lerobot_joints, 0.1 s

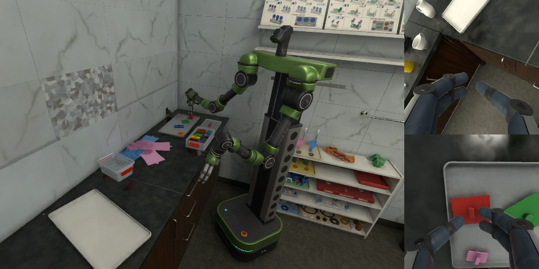R joints 74 36 64 -31 -78 -125, 202 -844 55, 2 3 -100, 63 78 3, 21, tips 0 -20 145, 12 19 147, -12 19 147. L joints 0 15 113 19 -109 64, 628 223 168, 61 28 -74, -26 -81 -52, 12, tips 0 15 145, 12 -14 147, -12 -14 146. Torso joints 659. Base. Camera 1040 962 866, -42 -78 -46, -89 45 6
{"right_j1.pos": 74.4, "right_j2.pos": 35.9, "right_j3.pos": 64.3, "right_j4.pos": -30.9, "right_j5.pos": -77.7, "right_j6.pos": -124.9, "right_grip.pos": 17, "right_thumb_x.pos": 0.0, "right_thumb_y.pos": -19.6, "right_thumb_z.pos": 145.4, "right_index_x.pos": 11.5, "right_index_y.pos": 18.6, "right_index_z.pos": 146.9, "right_middle_x.pos": -11.5, "right_middle_y.pos": 18.6, "right_middle_z.pos": 146.6, "left_j1.pos": -0.1, "left_j2.pos": 15.3, "left_j3.pos": 112.9, "left_j4.pos": 19.0, "left_j5.pos": -108.7, "left_j6.pos": 64.0, "left_grip.pos": 10, "left_thumb_x.pos": 0.0, "left_thumb_y.pos": 15.2, "left_thumb_z.pos": 145.1, "left_index_x.pos": 11.5, "left_index_y.pos": -14.0, "left_index_z.pos": 146.8, "left_middle_x.pos": -11.5, "left_middle_y.pos": -14.0, "left_middle_z.pos": 146.4, "t1.pos": 658.6, "forward.pos": 0.0, "left.pos": 0.0, "turn_left.pos": 0.0}

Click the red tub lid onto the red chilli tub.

{"right_j1.pos": 74.3, "right_j2.pos": 35.8, "right_j3.pos": 63.3, "right_j4.pos": -31.2, "right_j5.pos": -76.3, "right_j6.pos": -124.0, "right_grip.pos": 16, "right_thumb_x.pos": 0.0, "right_thumb_y.pos": -19.8, "right_thumb_z.pos": 145.5, "right_index_x.pos": 11.5, "right_index_y.pos": 18.5, "right_index_z.pos": 147.0, "right_middle_x.pos": -11.5, "right_middle_y.pos": 18.5, "right_middle_z.pos": 146.6, "left_j1.pos": -0.1, "left_j2.pos": 15.3, "left_j3.pos": 112.9, "left_j4.pos": 19.0, "left_j5.pos": -108.6, "left_j6.pos": 64.0, "left_grip.pos": 10, "left_thumb_x.pos": 0.0, "left_thumb_y.pos": 15.6, "left_thumb_z.pos": 145.1, "left_index_x.pos": 11.5, "left_index_y.pos": -14.2, "left_index_z.pos": 146.8, "left_middle_x.pos": -11.5, "left_middle_y.pos": -14.2, "left_middle_z.pos": 146.5, "t1.pos": 658.6, "forward.pos": 0.0, "left.pos": 0.0, "turn_left.pos": 0.0}
